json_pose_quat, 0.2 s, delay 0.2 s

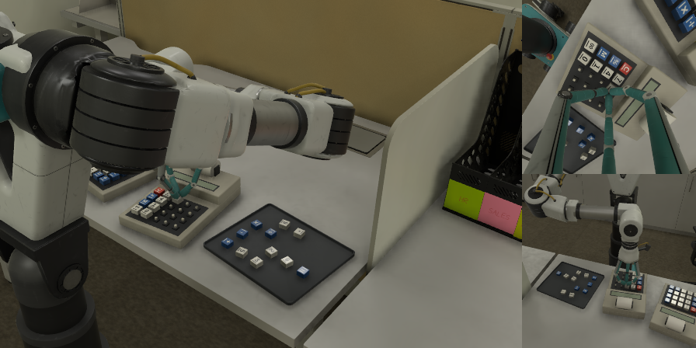R 414 128 61, 0 0 -100, 99 16 0, 3, tips 0 -9 199, 7 4 198, -7 3 199. Camera -344 -671 821, 67 50 -55, 61 -79 1
{"arm": {"position": [0.414, 0.128, 0.061], "rotation": [0.001, -0.647, -0.763, 0.000], "gripper": 0.003, "thumb": [0.000, -0.009, 0.199], "index": [0.007, 0.004, 0.198], "middle": [-0.007, 0.003, 0.199]}}

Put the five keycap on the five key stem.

{"arm": {"position": [0.403, 0.040, 0.069], "rotation": [0.001, -0.570, -0.822, 0.000], "gripper": 0.029, "thumb": [0.000, -0.020, 0.199], "index": [0.019, 0.010, 0.199], "middle": [-0.018, 0.011, 0.199]}}
